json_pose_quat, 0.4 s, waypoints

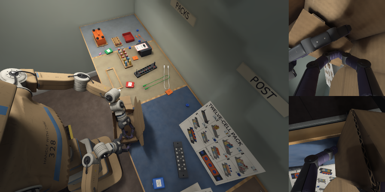R 409 -101 872, 67 4 -75, 13 98 17, 65, tips 0 -5 146, 0 76 142. L 433 -75 912, 5 -71 -70, 88 36 -30, 0, tips 0 7 145, 0 -2 143. Base. Camera 382 -320 1869, 24 44 -86, 90 -43 3
{"right": {"position": [0.409, -0.101, 0.872], "rotation": [0.352, 0.089, 0.930, 0.057], "gripper": 0.065, "thumb": [0.000, -0.005, 0.146], "index": [0.000, 0.076, 0.142]}, "left": {"position": [0.433, -0.075, 0.912], "rotation": [0.219, 0.469, 0.795, -0.316], "gripper": 0.000, "thumb": [0.000, 0.007, 0.145], "index": [0.000, -0.002, 0.143]}, "base": [0.000, 0.000, 0.000]}

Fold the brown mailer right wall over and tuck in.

{"right": {"position": [0.411, -0.100, 0.874], "rotation": [0.358, 0.101, 0.925, 0.075], "gripper": 0.062, "thumb": [0.000, -0.001, 0.144], "index": [0.000, 0.078, 0.142]}, "left": {"position": [0.430, -0.076, 0.910], "rotation": [0.217, 0.471, 0.795, -0.317], "thumb": [0.000, -0.024, 0.123], "index": [0.000, 0.035, 0.112]}}
